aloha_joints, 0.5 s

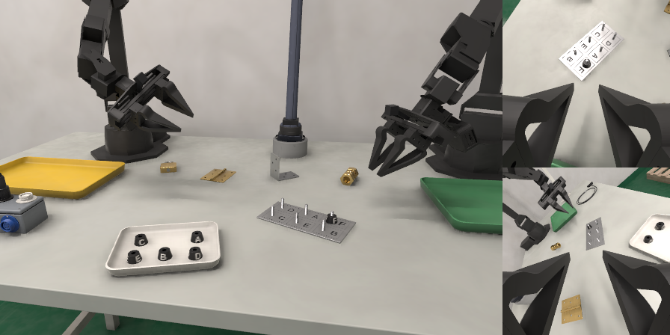R joints 20 1 121 75 56 102, 374 -181 170, 6 88 -48, 81 -32 -48, 40. L joints 33 5 115 35 38 116, 383 176 101, 17 -53 -83, -96 -30 0, 30. Camera 976 51 304, -93 -16 -34, -17 99 0
[0.571, 0.086, 2.014, 0.615, 0.664, 2.022, 0.46, 0.350, 0.025, 2.104, 1.307, 0.979, 1.783, 0.60]

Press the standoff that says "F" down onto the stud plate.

done
